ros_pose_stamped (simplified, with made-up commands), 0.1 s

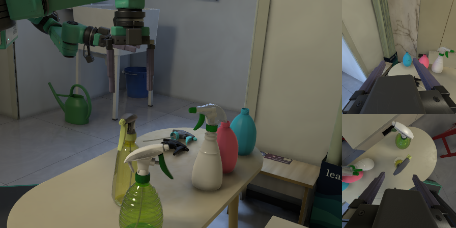R 445 -409 307, 3 -10 -99, -99 -12 -1, 80. L 517 52 330, 94 -30 -17, -31 -95 0, 80. Camera 325 -1291 533, 23 92 -31, 97 -22 6
right_pose: {position: {x: 0.4446, y: -0.4090, z: 0.3072}, orientation: {x: 0.748, y: -0.661, z: 0.043, w: 0.029}}
right_gripper: {position: 0.0795}
left_pose: {position: {x: 0.5166, y: 0.0522, z: 0.3295}, orientation: {x: 0.756, y: -0.119, z: 0.635, w: 0.101}}
left_gripper: {position: 0.0795}

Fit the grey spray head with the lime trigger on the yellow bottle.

right_pose: {position: {x: 0.4433, y: -0.4175, z: 0.3112}, orientation: {x: 0.653, y: -0.757, z: 0.000, w: 0.000}}
left_pose: {position: {x: 0.5168, y: 0.0523, z: 0.3292}, orientation: {x: 0.756, y: -0.118, z: 0.635, w: 0.101}}
